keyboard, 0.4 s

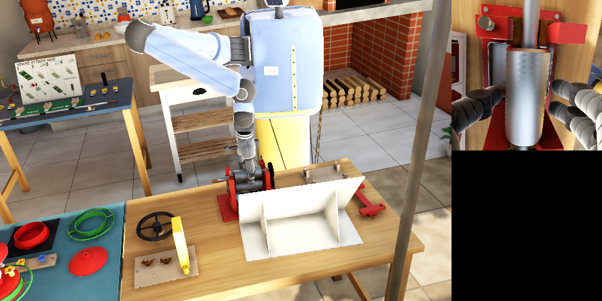R -4 882 1267, -1 99 11, -18 -11 98, 60, tips 0 -42 177, 15 40 178, -15 40 178. Base. Camera 1039, -6 52 85, 99 11 0

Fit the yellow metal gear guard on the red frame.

> a11 r34 s10 z31 thumb 0 -17 0 index 0 18 0 middle 0 18 0
